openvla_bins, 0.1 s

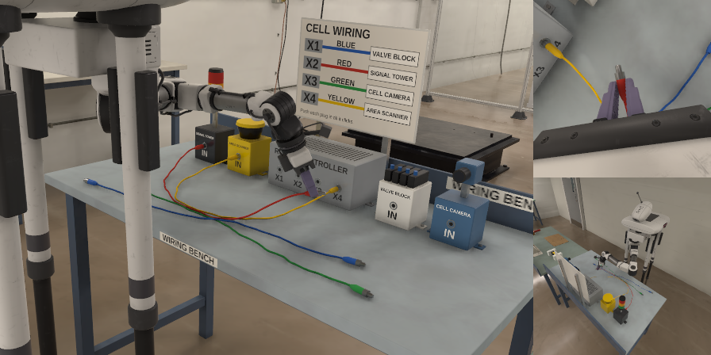R 111 31 1406, 38 85 37, 18 33 -93, 13. Base. Camera 584, 5 -94 -33

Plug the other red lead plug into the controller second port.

124 125 136 129 114 123 0 128 128 128
